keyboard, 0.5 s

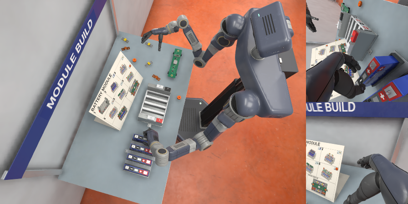R 41 999 737, -38 75 -54, -92 -25 30, 96, tips 15 -12 123, 21 106 124, 4 106 125, -13 107 122, -28 104 102. L 16 1122 164, -55 83 5, -23 -9 -97, 37, tips 15 -21 124, 23 -72 125, 7 -73 125, -10 -40 66, -21 -39 60. Base. Camera 1244, 5 94 33, 100 -5 0

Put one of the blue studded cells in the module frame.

L> a1 f30
